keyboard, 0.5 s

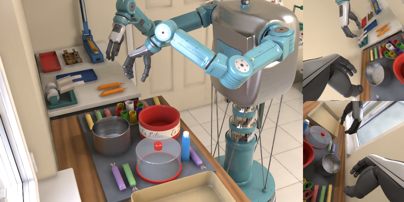R -190 564 1357, -24 97 3, -28 -4 -96, 38, tips 15 20 124, 21 73 125, 4 73 125. L -80 564 1140, -16 97 -18, 87 5 -50, 38, tips 15 -20 124, 21 -73 125, 4 -74 125. Base. Camera 928, -2 51 86, 100 4 0

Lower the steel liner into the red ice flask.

R> f45 w1 L> f45 x1
